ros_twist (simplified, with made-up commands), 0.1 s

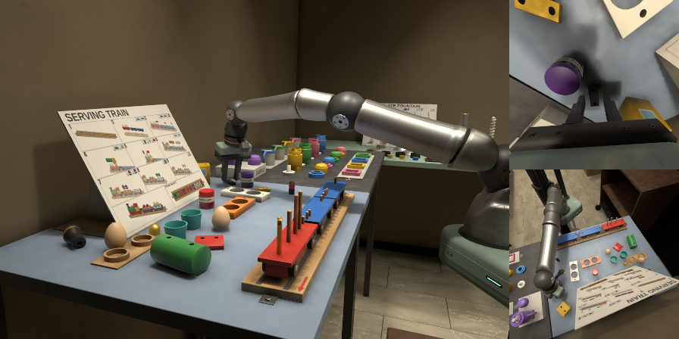R 609 -520 25, 8 -24 -97, 95 32 0, 33. Camera 742 759 318, -16 -97 -20, -99 16 1

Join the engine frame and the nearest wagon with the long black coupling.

twist: {linear: {x: 0.000, y: -0.006, z: -0.012}, angular: {x: 0.00, y: 0.00, z: 0.00}}
gripper: {position: 0.033}
